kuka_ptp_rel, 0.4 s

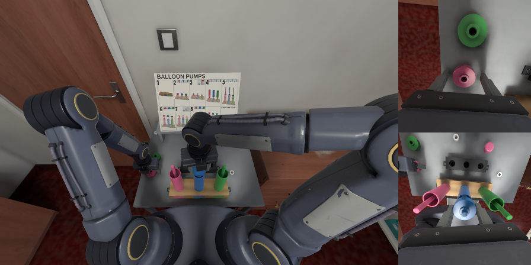R joints -34 18 18 115 -19 65 54, 273 -1 253, -1 0 -100, 17 -99 0, 51. L joints -3 39 -18 123 -31 18 18, 364 256 15, 0 1 -100, 0 -100 -1, 76. Torso joints 515. Base. Camera 48 0 744, 63 0 -78, 0 -100 0

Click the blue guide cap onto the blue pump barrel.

R: PTP_REL {A1 2.04, A2 3.69, A3 0.63, A4 3.66, A5 -3.51, A6 -6.56, A7 2.61}
R: GRIP(40.8)
L: PTP_REL {A1 0.08, A2 0.02, A3 -0.02, A4 0.00, A5 -0.02, A6 -0.06, A7 -0.06}
